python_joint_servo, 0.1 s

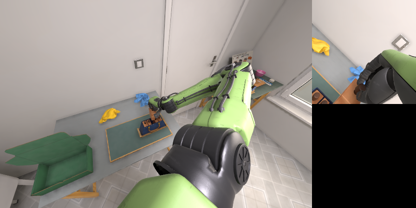R joints -42 90 128 -50 96, 414 -385 321, 19 -11 -98, 96 -20 21, 8, tips 15 36 124, 24 60 126, 7 56 125, -10 43 56. Torso joints 929. Base. Head -49 49. Camera 103 -59 881, 43 -50 -75, -75 -66 0
arm.servo_j([-0.733, 1.577, 2.234, -0.868, 1.673])
arm.gripper.move(0.008)
arm.move_thumb(0.015, 0.036, 0.124)
arm.move_index(0.024, 0.060, 0.126)
arm.move_middle(0.007, 0.056, 0.125)
arm.move_ring(-0.010, 0.043, 0.056)
torso.move(0.929)
base.move(0.000, 0.000, 0.000)
head.move(-0.850, 0.850)

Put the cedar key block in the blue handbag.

arm.servo_j([-0.735, 1.591, 2.238, -0.872, 1.687])
arm.gripper.move(0.000)
arm.move_thumb(0.018, 0.051, 0.119)
arm.move_index(0.022, 0.048, 0.121)
arm.move_middle(0.007, 0.053, 0.123)
arm.move_ring(-0.010, 0.042, 0.056)
torso.move(0.921)
